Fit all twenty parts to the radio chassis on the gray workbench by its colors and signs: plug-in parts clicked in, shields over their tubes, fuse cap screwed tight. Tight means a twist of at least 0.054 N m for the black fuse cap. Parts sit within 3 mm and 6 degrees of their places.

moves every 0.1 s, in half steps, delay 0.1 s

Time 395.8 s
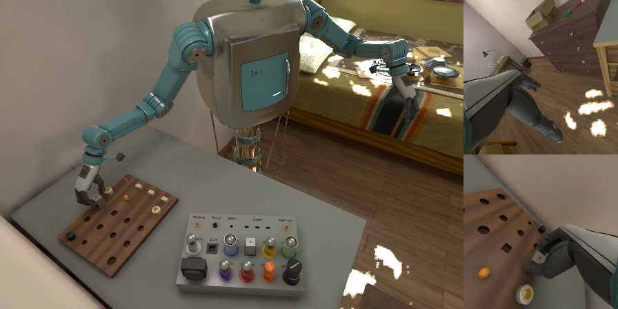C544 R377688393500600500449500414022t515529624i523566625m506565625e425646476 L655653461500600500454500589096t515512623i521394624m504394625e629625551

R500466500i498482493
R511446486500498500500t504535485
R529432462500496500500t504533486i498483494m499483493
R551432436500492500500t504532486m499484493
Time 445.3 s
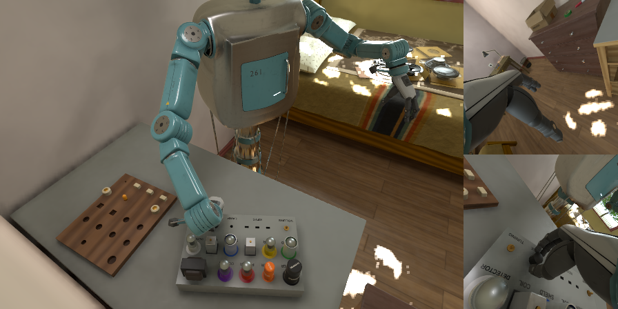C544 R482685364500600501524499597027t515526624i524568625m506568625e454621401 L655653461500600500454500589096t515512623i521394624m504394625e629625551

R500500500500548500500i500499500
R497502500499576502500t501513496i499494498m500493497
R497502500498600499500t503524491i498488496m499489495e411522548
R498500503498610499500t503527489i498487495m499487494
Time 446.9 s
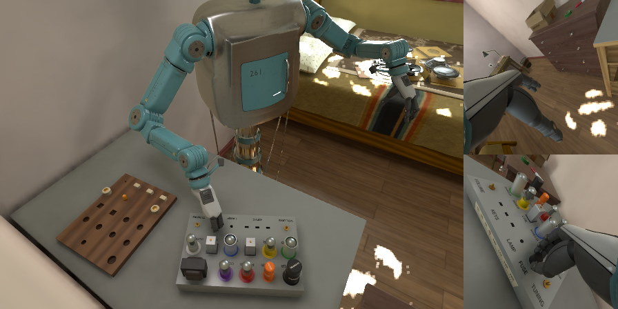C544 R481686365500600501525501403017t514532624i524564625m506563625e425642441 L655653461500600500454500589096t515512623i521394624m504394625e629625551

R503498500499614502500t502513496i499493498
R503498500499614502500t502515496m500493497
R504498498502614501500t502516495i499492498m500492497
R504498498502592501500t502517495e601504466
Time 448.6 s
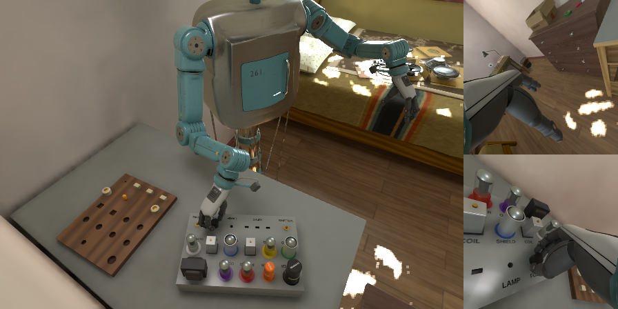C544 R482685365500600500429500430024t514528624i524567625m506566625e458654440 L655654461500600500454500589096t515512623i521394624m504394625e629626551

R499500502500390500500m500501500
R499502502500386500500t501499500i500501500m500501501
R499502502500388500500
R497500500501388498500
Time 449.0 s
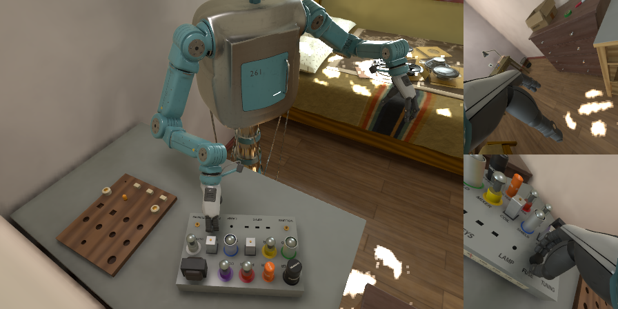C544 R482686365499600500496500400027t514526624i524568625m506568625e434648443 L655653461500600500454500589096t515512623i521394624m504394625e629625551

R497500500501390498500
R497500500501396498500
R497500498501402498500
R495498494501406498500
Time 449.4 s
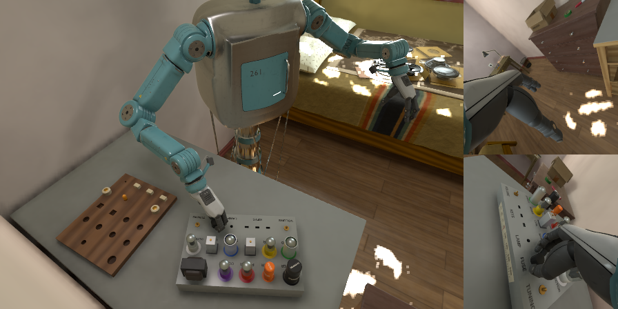C544 R482686365499600501568501427029t515525624i524569625m506569625e416631434 L655653461500600500454500589096t515512623i521394624m504394625e629625551

R495498494500404500500
R498500496500396500500
R501500498501390498500
R501498498501388498500
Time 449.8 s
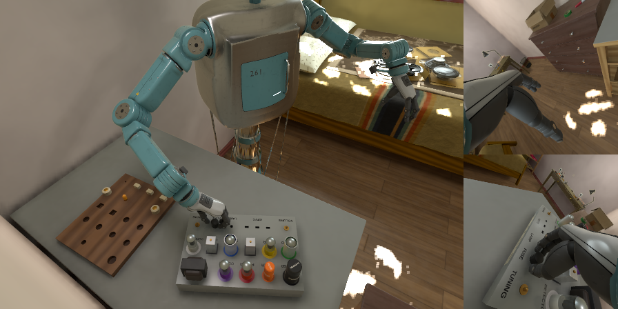C544 R481686365498600500599502489029t515525624i524569625m506569625e420625423 L655653461500600500454500589096t515512623i521394624m504394625e629625551

R501498498500386500500
R501500498500386500500
R501500498499388502500
R501500498500388503500
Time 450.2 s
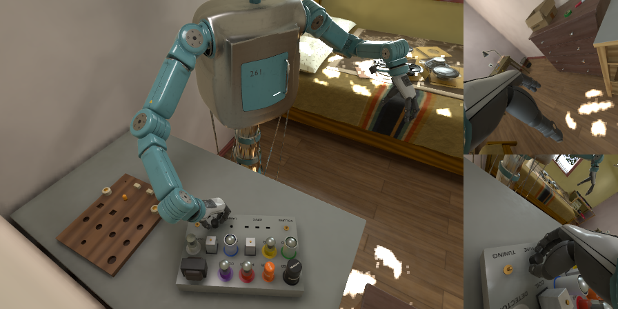C544 R481686364501600500576499565029t515525624i524569625m506569625e439625409 L655653461500600500454500589096t515512623i521394624m504394625e629625551

R501498498500404503500
R501498498500444503500
hold
R497502500
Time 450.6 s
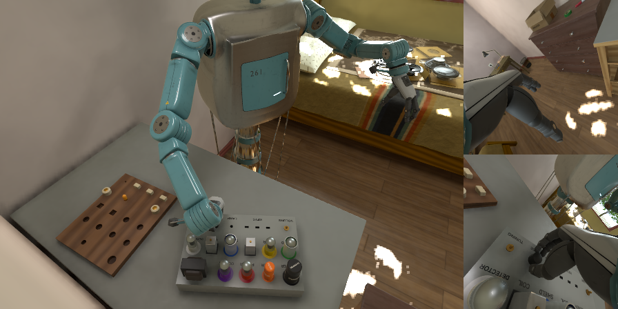C544 R482685364501600501522499598029t515525624i524569625m506569625e454621401 L655654461500600500454500589096t515512623i521394624m504394625e629625551

hold
Rt500501500i500499500m500498500
R500500500500504500500t500504500i500496500m500495500
R500500500500508500500
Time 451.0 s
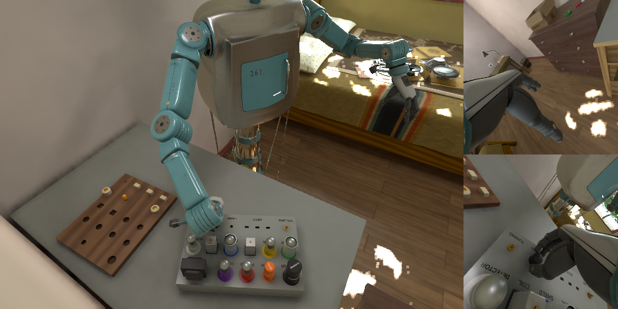C544 R482685364500600501521499598028t515525624i524569625m506568625e454621401 L655654461500600500454500589096t515512623i521394624m504394625e629625551

R497502500500522500500t500504500i500496500m500496500
R497502500500542500500t500500501i499500500m500499500e463504512
R499502502500572500500t501512497i499495499m500494498
R499500502500596500500t503524491i498489496m500488494
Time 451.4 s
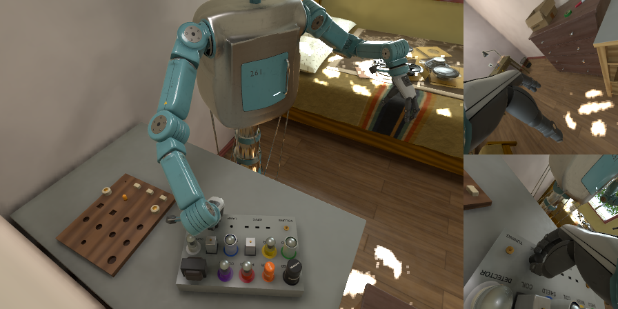C544 R482685364500600501537499593021t515529624i524565625m506564626e451621402 L655654461500600500454500589096t515512623i521394624m504394625e629625551

R499500502498608499500t503528489i498487496m500486494
R499500502498612499500t502523491i498489497m500489495
R498498503501614498500t502522492m499488495
R498498503501614498500t501519493i499490497m499489496e408488568
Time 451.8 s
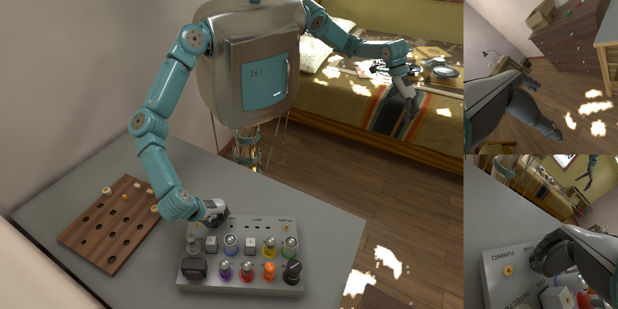C544 R481686364499600500590501544016t516532624i524563625m507562625e432625413 L655653461500600500454500589096t515512623i521394624m504394625e629626551

R500500503500608500500t501516495i499492498m499491497
R500500503498602499500t501513496i499493498m500492497e440484552
R504500505500598497500t501510497i499495499m500493498e469522560
R505498504500598497500t501508498m500494498e504568574
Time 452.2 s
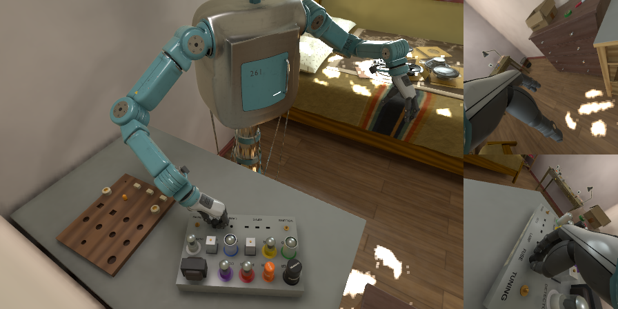C544 R481686364499600500594501467016t515532624i524563625m506563625e416623425 L655654461500600500454500589096t515512623i521394624m504394625e629625551

R503500502500604500500t501507498i499497499m500495498e535590577
R500498503499610502500t502507498
R502498501497614500500i500498499m500496498
R502500501497614500500i500497499m500494498
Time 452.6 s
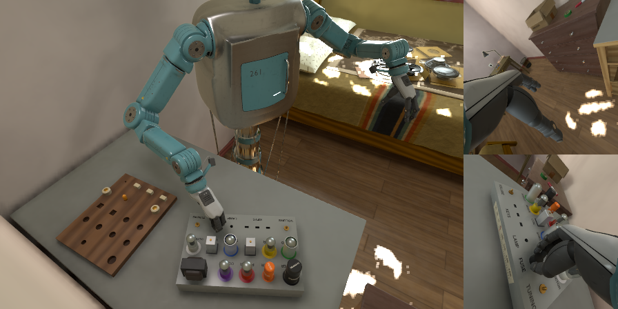C544 R482686365499600501548501412018t514531624i524563625m506563625e421638439 L655653461500600500454500589096t515512623i521394624m504394625e629625551

R502498501500614500500t502510497i499495498m500493497
R503498500500614500500t502513496i499494498m500492497
R503498500499614502500i499493498
R503498500499614502500t501514496m500492497
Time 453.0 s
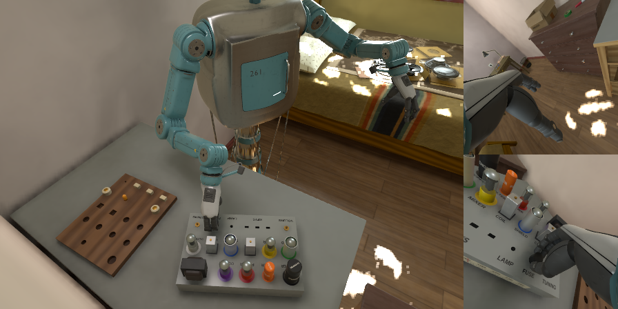C544 R482686365501600501468501405017t515531624i524563625m506562625e444653444 L655653461500600500454500589096t515512623i521394624m504394625e629625551

R503498500500596503500e598500461
R503496500500554503500
hold
R502498501500504500500
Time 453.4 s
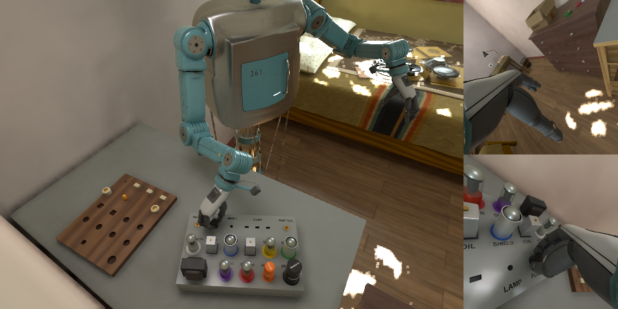C544 R482686365500600500418500442017t515531624i524563625m506562625e463654439 L655654461500600500454500589096t515512623i521394624m504394625e629625551

Rt501512496m500493497
Rt501510497i499495499m500494498
R503498500500498500500t500504499i499498499m500498499
R503496500500496500500t500499500i500501500m500501500
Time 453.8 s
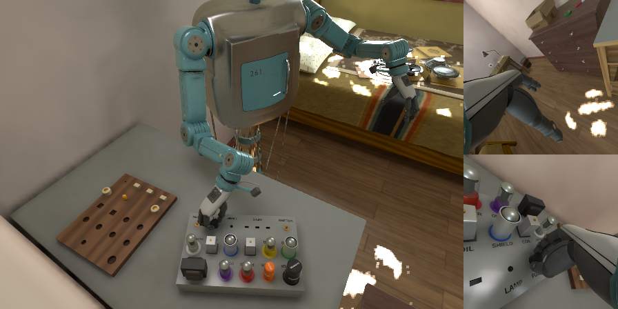C544 R482686365500600500417500444017t515531624i524563625m506562625e464654439 L655653461500600500454500589096t515512623i521394624m504394625e629625551

R500498500500492500500
R500498500500490500500t500498500i500501500m500501500
R500500500500476500500t500498500i500502500m500502500
R500500500500458500500t500497500i500504500m500503500
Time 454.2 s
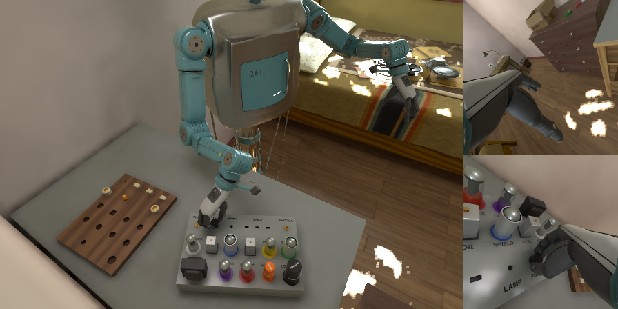C544 R482686365500600500420500440021t515529624i524565625m506565626e463654439 L655653461500600500454500589096t515512623i521394624m504394625e629625551

R499500502500430500500i500502500m500503499e418494518
R499500502500406500500m500503499
R499500502500392500500t500499500
R499500502500388500500t500499500i500501500m500501500
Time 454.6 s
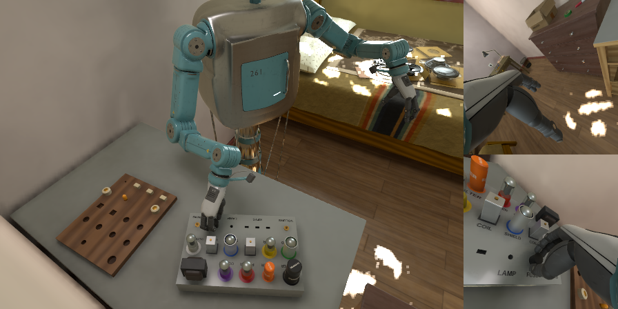C544 R482686365499600500456500410026t515526624i524567625m506568625e447653443 L655654461500600500454500589096t515512623i521394624m504394625e629625551

R499500502500386500500
R499500502501386498500t500499500
R497500500501390498500
R496500499501396498500
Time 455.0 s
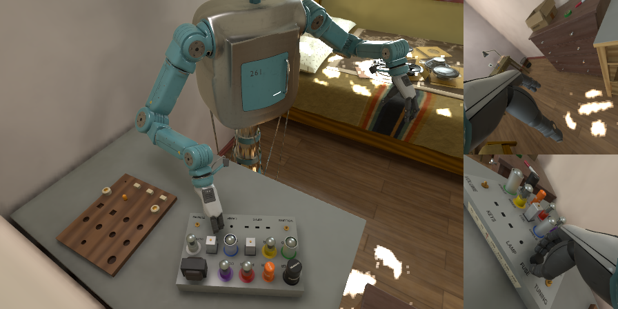C544 R482686365499600500536501407028t515526624i524568625m506569625e424641440 L655654461500600500454500589096t515512623i521394624m504394625e629625551

R495500496501400498500
R495500494501406498500
R495498494500406500500
R498498496500398500500
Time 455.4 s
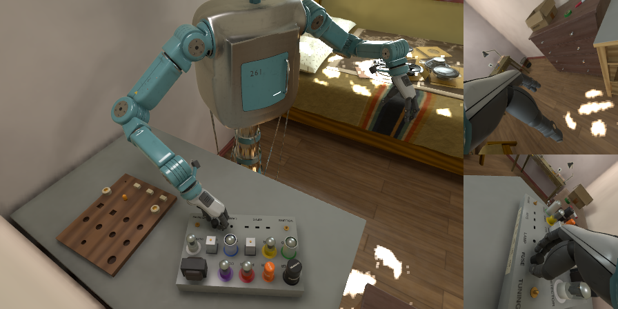C544 R481686365499600500589501455028t515525624i524568625m506569625e416625428 L655654461500600500454500589096t515512623i521394624m504394625e629625551

R501498498501390498500
R502498497501386498500
R502500497500386500500
R503500500500386500500
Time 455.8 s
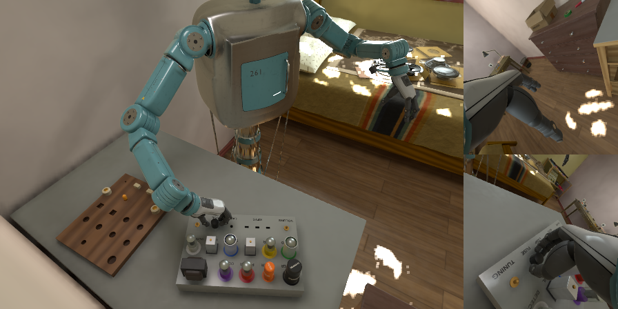C544 R481686364500600500596500530028t515525624i524568625m506569625e429626416 L655653461500600500454500589096t515512623i521394624m504394625e629625551

R501500498499388502500
R501500498500388503500
R500498500500400503500
R500498500500440503500
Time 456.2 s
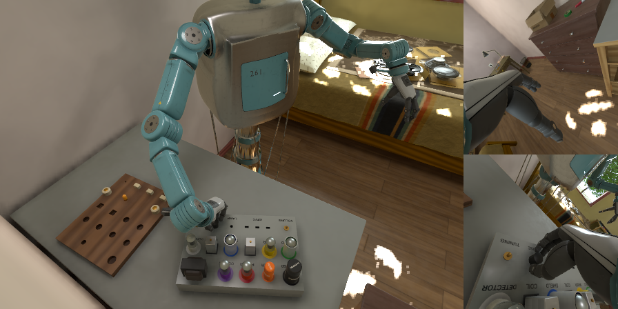C544 R482686364501600500544499590028t515525624i524568625m506569625e449622403 L655653461500600500454500589096t515512623i521394624m504394625e629625551

hold
hold
hold
R501500498499504502500
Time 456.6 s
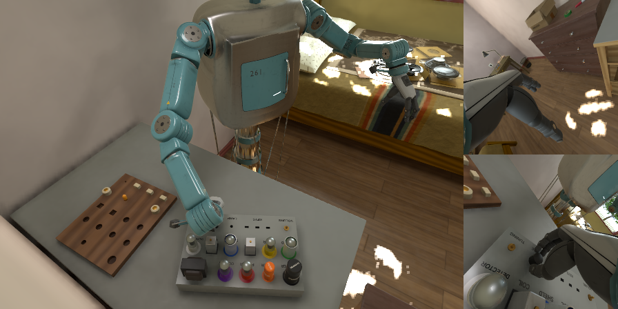C544 R482685364500600501519499598028t515525624i524568625m506569625e455621401 L655653461500600500454500589096t515512623i521394624m504394625e629625551

R500500500500510500500t500504500i500496500m500496500
R497500500500528500500
R497502500500546500500i500496500m500496500e462504511
R498502499500564500500t500503500i500496500m500496500
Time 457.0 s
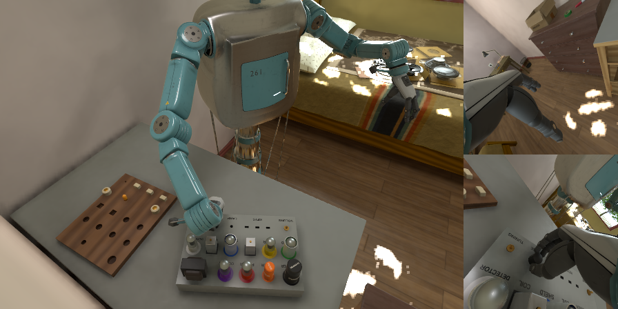C544 R482685364500600501528499596023t515528624i524566625m506566625e453621401 L655654461500600500454500589096t515512623i521394624m504394625e629625551

R499502502500576500500
R499500502498584499500t501504499i499498499m500498499
R499500502498584499500t502518494i498492497m500492496
R499500502501584498500t504530488i497486495m499487494
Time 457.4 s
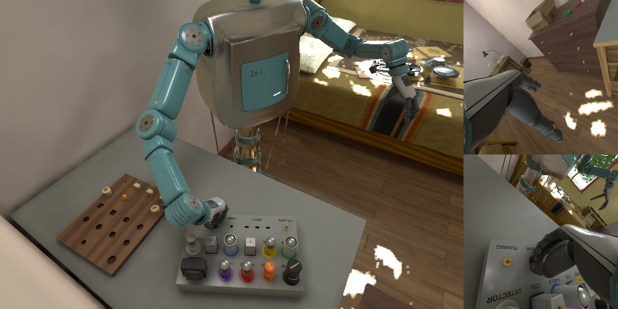C544 R481686364499600500573500569019t515529624i524563625m506564625e440624407 L655654461500600500454500589096t515512623i521394624m504394625e629626551

R500500500501584498500t504530487i498485495m499486494
R499498502500584500500t503530487i498484495m499485494
R500498503498580499500t503529488m500486494
R502498501500562497500t503527489i497486495m500487494
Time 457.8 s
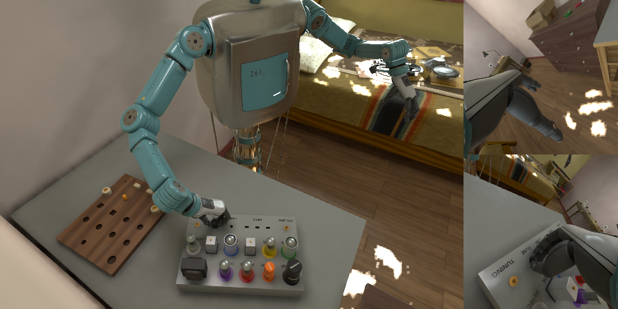C544 R481686364499600500599501515015t515532623i524562625m505563624e425625418 L655653461500600500454500589096t515512623i521394624m504394625e629626551

R502498501500540497500t503524491i497488496m500488495
R502498501500530500500t502520493i498491497m500491496
R502500501500528500500t502515495i499493497m500493497
R500500500500528500500t501509498i499495499m501496499e484486508
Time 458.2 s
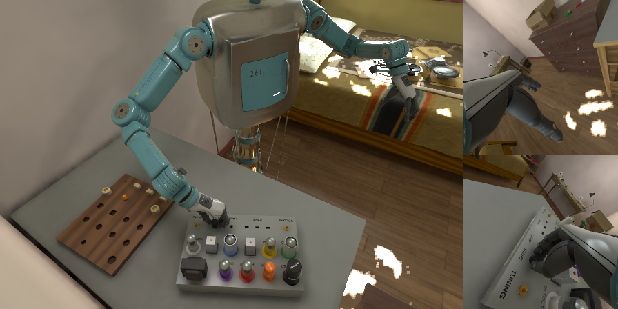C544 R481686365500600500598500479016t515532624i524562625m506563625e418624424 L655653461500600500454500589096t515512623i521394624m504394625e629626551

R500500500500530500500i499496499
R499500502500550500500
R500500503500570500500
R502500504500580500500e495526534
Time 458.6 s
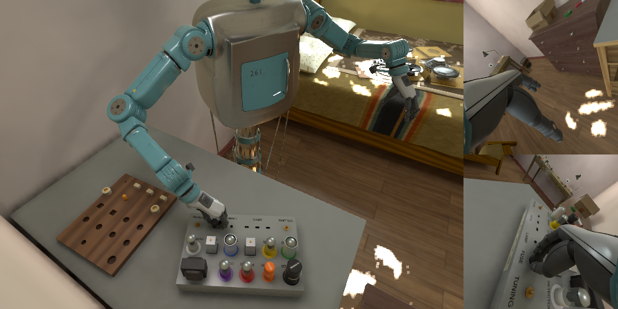C544 R481686365500600500589500454017t515531624i524563625m507563625e414621426 L655653461500600500454500589096t515512623i521394624m504394625e629625551

R503500502500584500500t501510497i499494498m499494497
R502500501500586500500t502512496
R502500501500586500500i499494498m500493497
R502500501500586500500t502514496i499493498m500492497
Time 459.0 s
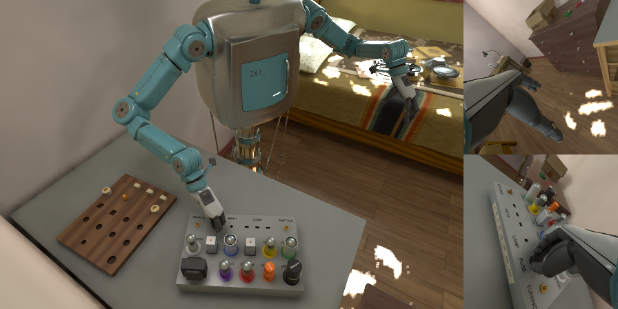C544 R481686365499600500548501412017t514531624i524563625m506564625e416630434 L655653461500600500454500589096t515512623i521394624m504394625e629626551

R502500501500586500500t502517494i498491497m500491496
R502498501500586500500t502519494i498490497m499490496
R503498500500586500500t502518494
R501500498502586501500
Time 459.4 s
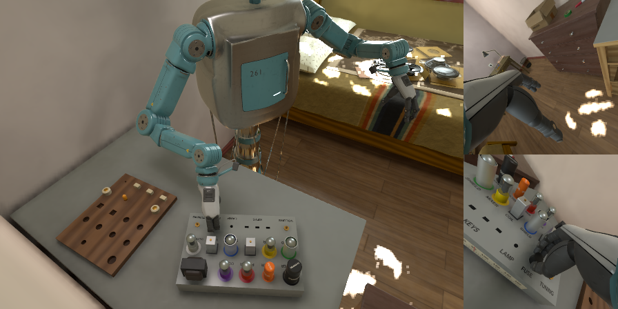C544 R482686365500600500489500401016t515532624i524563625m506563625e430645439 L655653461500600500454500589096t515512623i521394624m504394625e629626551

R500500500502586501500
R500498500502584501500
R502498501502578501500t502517494i499491497m500492497e585508474
R502498501502550501500
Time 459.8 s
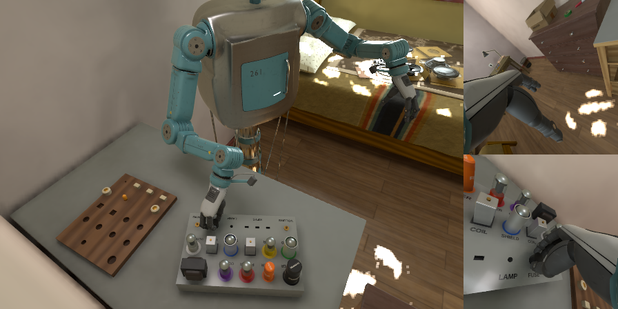C544 R482686365500600500433500426016t515531624i524562625m505563625e451652437 L655653461500600500454500589096t515512623i521394624m504394625e629625551

Rt501516495
Rt501512496i498493498m501494497
R502498501500500500500t500509497i498495498m501495498
Rt500510497
